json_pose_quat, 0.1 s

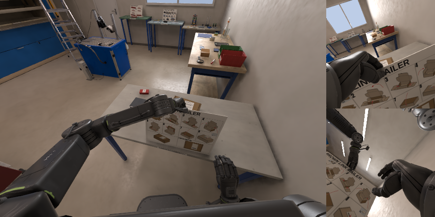R 258 -236 227, 100 -3 -8, 8 11 99, 35, tips 12 16 104, 17 63 106, 3 63 105, -11 64 103, -23 66 92. L 489 -137 284, 1 -45 -89, -94 31 -17, 0, tips 14 -39 101, 18 -48 104, 3 -47 103, -11 -46 102, -23 -48 91. Base. Camera 130 -6 702, 68 -5 -74, -7 -100 0
{"right": {"position": [0.258, -0.236, 0.227], "rotation": [0.512, 0.496, 0.540, 0.446], "gripper": 0.035, "thumb": [0.012, 0.016, 0.104], "index": [0.017, 0.063, 0.106], "middle": [0.003, 0.063, 0.105], "ring": [-0.011, 0.064, 0.103], "little": [-0.023, 0.066, 0.092]}, "left": {"position": [0.489, -0.137, 0.284], "rotation": [0.128, 0.555, -0.799, 0.193], "gripper": 0.000, "thumb": [0.014, -0.039, 0.101], "index": [0.018, -0.048, 0.104], "middle": [0.003, -0.047, 0.103], "ring": [-0.011, -0.046, 0.102], "little": [-0.023, -0.048, 0.091]}, "base": [0.000, 0.000, 0.000]}

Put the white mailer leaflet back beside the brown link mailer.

{"right": {"position": [0.259, -0.236, 0.227], "rotation": [0.512, 0.497, 0.541, 0.446], "little": [-0.024, 0.066, 0.092]}, "left": {"position": [0.529, -0.150, 0.268], "rotation": [0.146, 0.562, -0.797, 0.167], "thumb": [0.011, -0.059, 0.090], "index": [0.016, -0.027, 0.093], "middle": [0.004, -0.039, 0.100], "ring": [-0.010, -0.044, 0.102]}}
